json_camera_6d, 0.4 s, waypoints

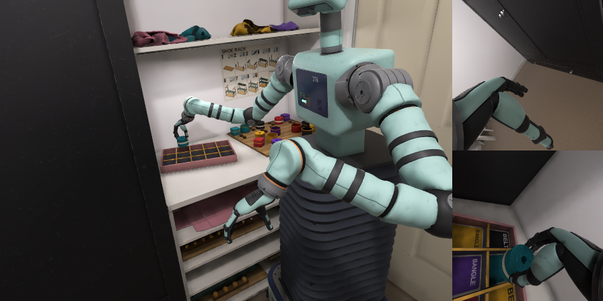R -229 -66 1428, 9 91 40, -82 -16 55, 51, tips 13 7 105, 18 70 106, 3 70 105. L 54 187 635, 9 91 40, 97 -18 18, 81, tips 13 10 103, 18 -89 104, 3 -90 105. Base. Camera 590, -9 -91 -40
{"right": {"position": [-0.229, -0.066, 1.428], "rotation": [-0.565, 0.378, -0.734, -0.820, -0.157, 0.550], "gripper": 0.051, "thumb": [0.013, 0.007, 0.105], "index": [0.018, 0.070, 0.106], "middle": [0.003, 0.070, 0.105]}, "left": {"position": [0.054, 0.187, 0.635], "rotation": [-0.237, -0.368, 0.899, 0.967, -0.178, 0.182], "gripper": 0.081, "thumb": [0.013, 0.010, 0.103], "index": [0.018, -0.089, 0.104], "middle": [0.003, -0.090, 0.105]}, "base": [0.000, 0.000, 0.000]}

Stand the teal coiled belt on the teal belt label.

{"right": {"position": [-0.234, -0.062, 1.430], "rotation": [-0.562, 0.382, -0.734, -0.823, -0.162, 0.545], "gripper": 0.036, "thumb": [0.014, 0.032, 0.101], "index": [0.018, 0.054, 0.104], "middle": [0.004, 0.061, 0.103]}, "left": {"position": [0.055, 0.186, 0.635], "rotation": [-0.237, -0.369, 0.899, 0.967, -0.176, 0.183], "gripper": 0.081, "thumb": [0.013, 0.010, 0.103], "index": [0.018, -0.089, 0.104], "middle": [0.003, -0.090, 0.105]}, "base": [0.000, 0.001, 0.000]}
